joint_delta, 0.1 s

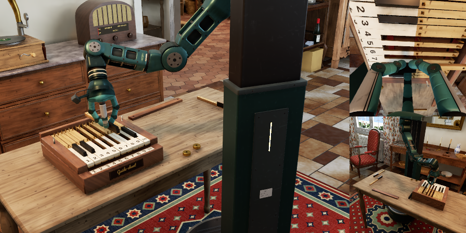R joints -83 37 69 39 -106 99, 82 482 141, 4 -5 -100, 100 -8 5, 12, tips 0 -13 151, 10 5 151, -16 9 153. Torso joints 716. Base. Camera -1139 588 680, 88 -25 -40, -29 -96 -3

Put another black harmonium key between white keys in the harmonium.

R500499494498506494488t500501500i496498499m507496497 B500500500
